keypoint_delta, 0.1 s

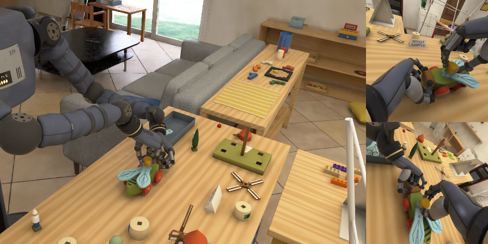R -41 686 954, -1 100 0, 94 0 33, 24, tips 14 26 124, 24 65 125, 6 64 125, -10 40 59, -21 40 53. L -17 754 1002, -36 60 -71, -89 0 45, 27, tips 16 -19 107, 17 -76 108, 6 -45 63, -10 -43 56, -22 -42 51. Camera 781, 6 49 87, 99 -11 0

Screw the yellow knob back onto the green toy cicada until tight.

R501501501510499517486499482t503519495i498491498m500491496r500501498l500501498 L500500500514499494487499508t501485496i502515495m500501500r500500500l501500500
